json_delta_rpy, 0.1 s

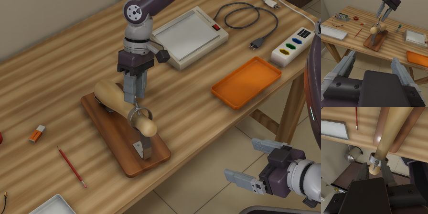R 577 -8 243, 3 40 -92, -43 -82 -37, 34. L 303 198 291, 73 -51 -44, -56 -83 3, 94. Camera 416 762 1083, 8 -66 -75, -99 -11 -1

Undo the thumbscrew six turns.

{"right": {"rotation": {"roll": -0.2, "pitch": 4.2, "yaw": -10.3}, "grip": 0.09}}
